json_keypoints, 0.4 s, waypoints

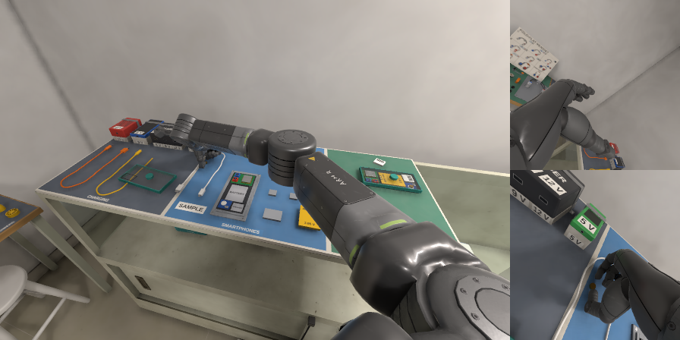R 688 -218 1, 1 -2 -100, 73 -69 2, 10, tips 17 29 106, 18 65 108, 6 44 75, -10 40 66, -21 39 59. L 412 407 376, 80 -59 -1, -59 -80 -4, 96, tips 15 12 123, 21 -106 124, 4 -106 125, -13 -107 122, -28 -104 102. Base. Head -32 39. Camera 67 -43 468, 66 -41 -63, -52 -85 0
{"right": {"points": [686.0, -215.8, 121.2, 676.8, -207.5, 0.9, 698.3, -227.8, 1.5], "thumb": [17.2, 29.5, 106.0], "index": [17.7, 64.7, 107.8], "middle": [6.4, 43.5, 74.6], "ring": [-9.6, 40.0, 65.7], "little": [-21.4, 38.9, 59.2]}, "left": {"points": [315.6, 478.0, 376.4, 377.6, 360.0, 373.2, 446.5, 453.2, 378.2], "thumb": [15.0, 12.0, 123.1], "index": [21.1, -105.7, 124.2], "middle": [4.0, -106.2, 125.3], "ring": [-12.6, -106.9, 121.5], "little": [-28.2, -104.4, 102.2]}, "base": [0.0, 0.0, 0.000], "head": [-0.551, 0.675]}

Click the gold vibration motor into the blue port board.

{"right": {"points": [685.8, -215.1, 117.1, 677.0, -207.0, -3.2, 697.9, -226.8, -2.6], "thumb": [17.2, 31.9, 106.0], "index": [17.7, 62.3, 107.8], "middle": [5.6, 43.6, 74.3], "ring": [-9.7, 39.2, 65.1], "little": [-21.2, 38.7, 58.6]}, "left": {"points": [315.6, 478.2, 376.3, 377.5, 360.2, 373.0, 446.5, 453.3, 378.4]}, "base": [0.1, -0.1, 0.000], "head": [-0.550, 0.675]}
